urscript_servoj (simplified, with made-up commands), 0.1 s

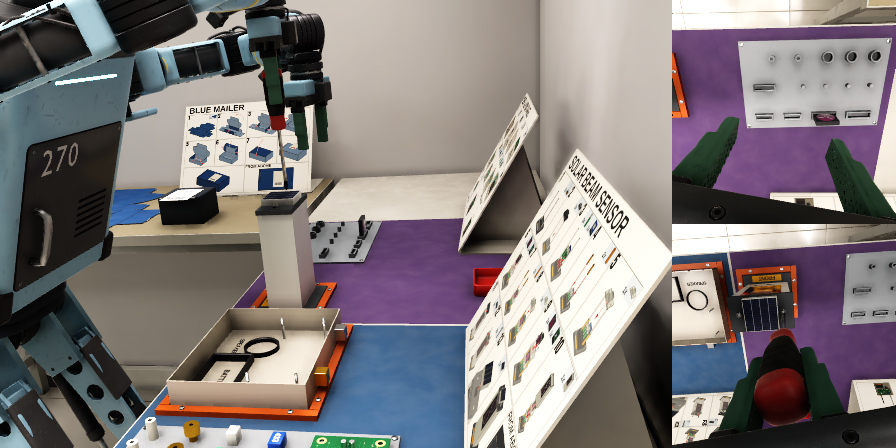R joints 125 -3 -80 80 -78 101 -103, 420 94 350, 3 1 -100, -16 99 0, 29. L joints 118 67 -90 118 95 -95 36, 416 330 239, 1 1 -100, 26 97 1, 75. Torso joints 459. Base. Camera 723 -927 428, -21 94 -28, 98 19 -9
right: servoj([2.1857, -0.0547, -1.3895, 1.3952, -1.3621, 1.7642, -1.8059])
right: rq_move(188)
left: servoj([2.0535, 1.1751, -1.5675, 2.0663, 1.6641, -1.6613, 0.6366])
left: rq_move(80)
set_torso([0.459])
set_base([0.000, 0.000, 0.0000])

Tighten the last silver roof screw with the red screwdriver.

right: servoj([2.1556, -0.0529, -1.3568, 1.4000, -1.3880, 1.7819, -2.2637])
right: rq_move(254)
